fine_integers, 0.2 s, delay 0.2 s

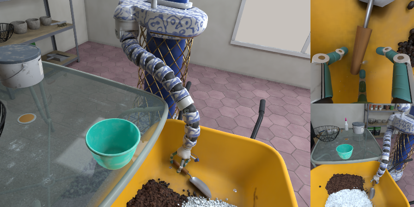R 451 485 366, 24 -11 -96, 80 -54 27, 78, tips 0 -47 147, 40 23 147, -41 24 147. Camera 1351 781 1474, -72 -40 -57, -53 85 7
45095,48546,36552,25738,13662,2416,7800,0,-4723,14681,4021,2330,14691,-4064,2419,14689

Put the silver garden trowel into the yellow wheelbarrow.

45384,49241,41808,25739,13658,2420,9928,0,-5756,14674,4968,2842,14675,-4990,2916,14695
